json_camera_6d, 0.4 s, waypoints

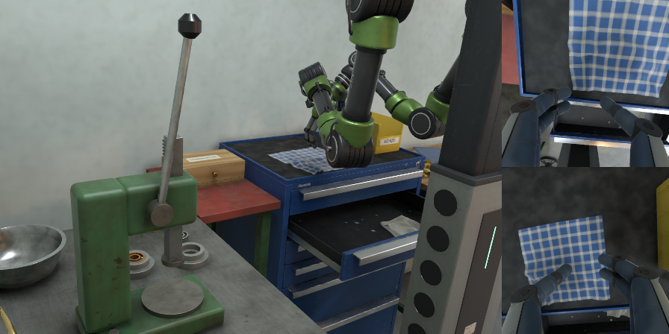R 290 -173 1743, -18 85 50, 85 -12 51, 39, tips 0 -28 146, 12 27 147, -12 27 146. L 233 -86 1579, -9 92 38, 84 -14 53, 42, tips 0 30 146, 12 -29 147, -12 -29 147. Base. Camera 1489, 6 -94 -33
{"right": {"position": [0.290, -0.173, 1.743], "rotation": [-0.489, -0.521, 0.700, 0.854, -0.121, 0.507], "gripper": 0.039, "thumb": [0.000, -0.028, 0.146], "index": [0.012, 0.027, 0.147], "middle": [-0.012, 0.027, 0.146]}, "left": {"position": [0.233, -0.086, 1.579], "rotation": [-0.542, -0.369, 0.755, 0.835, -0.137, 0.533], "gripper": 0.042, "thumb": [0.000, 0.030, 0.146], "index": [0.012, -0.029, 0.147], "middle": [-0.012, -0.029, 0.147]}, "base": [0.000, 0.000, 0.000]}

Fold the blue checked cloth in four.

{"right": {"position": [0.181, -0.106, 1.806], "rotation": [-0.556, -0.307, 0.773, 0.830, -0.152, 0.537], "gripper": 0.044, "thumb": [0.000, -0.031, 0.146], "index": [0.012, 0.029, 0.147], "middle": [-0.012, 0.030, 0.146]}, "left": {"position": [0.293, -0.042, 1.646], "rotation": [-0.559, -0.301, 0.773, 0.826, -0.120, 0.551], "gripper": 0.044, "thumb": [0.000, 0.031, 0.146], "index": [0.012, -0.030, 0.147], "middle": [-0.012, -0.030, 0.147]}, "base": [0.000, 0.000, 0.000]}
